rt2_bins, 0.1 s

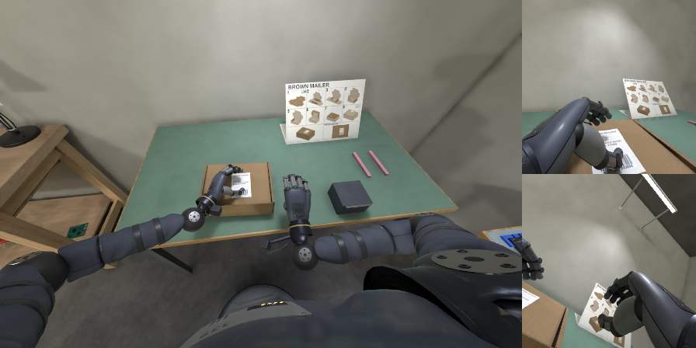R 433 -178 991, 88 -15 -45, 45 -8 89, 28, tips 15 25 125, 21 68 125, 4 68 125, -12 68 121, -27 70 110. L 531 -31 938, 31 -79 -53, -84 3 -54, 58, tips 16 -11 122, 21 -84 125, 4 -85 125, -12 -85 122, -27 -84 111. Base. Head -13 51. Camera 124 -17 1478, 61 -14 -78, -23 -97 0

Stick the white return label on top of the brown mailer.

0 128 128 128 128 128 128 182 128 128 128 128 128 128 128 128 128 128 128 128 128 128 128 128 128 128 128 128 128 81 128 128 128 128 128 128 128 128 128 128 128 128 128 128 128 128 128 128 128 128
